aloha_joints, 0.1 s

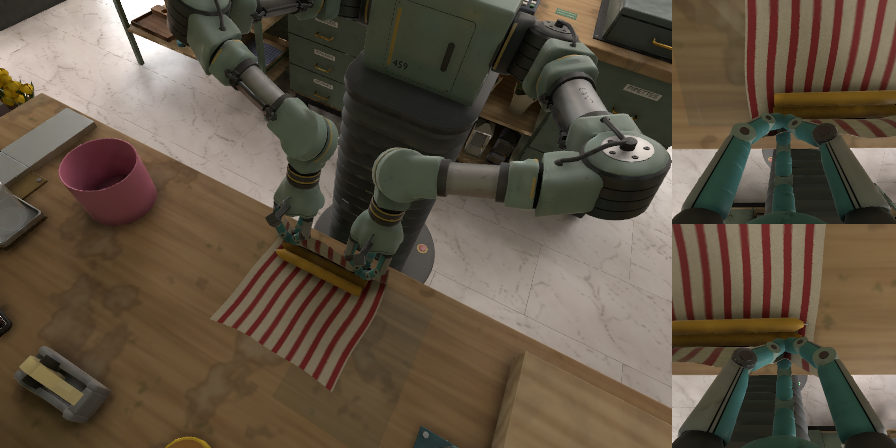R joints 102 21 -113 106 -123 80 5, 516 -70 964, 25 0 -97, -49 -86 -12, 0, tips 0 -5 148, 6 4 148, -9 6 149. L joints 100 25 -111 109 -125 82 3, 511 89 965, 25 -1 -97, 48 -87 13, 0, tips 0 6 148, 6 -3 148, -8 -6 148. Torso joints 408. Base. Camera 850 154 1619, -52 -21 -83, -47 88 7
[1.752, 0.441, -1.937, 1.907, -2.189, 1.438, 0.054, 0.00, 0.000, 0.006, 0.148, 0.006, -0.003, 0.148, -0.008, -0.006, 0.148, 1.774, 0.375, -1.972, 1.858, -2.142, 1.399, 0.085, 0.00, 0.000, -0.005, 0.148, 0.006, 0.004, 0.148, -0.009, 0.006, 0.149, 0.408, 0.000, 0.000, 0.000]

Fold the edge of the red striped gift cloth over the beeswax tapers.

[1.739, 0.415, -1.926, 1.771, -2.074, 1.439, -0.088, 0.02, 0.000, -0.007, 0.141, -0.009, 0.005, 0.137, 0.008, 0.005, 0.138, 1.758, 0.357, -1.960, 1.724, -2.026, 1.400, -0.066, 0.03, 0.000, 0.009, 0.140, -0.009, -0.005, 0.138, 0.010, -0.005, 0.137, 0.408, 0.000, 0.000, 0.000]
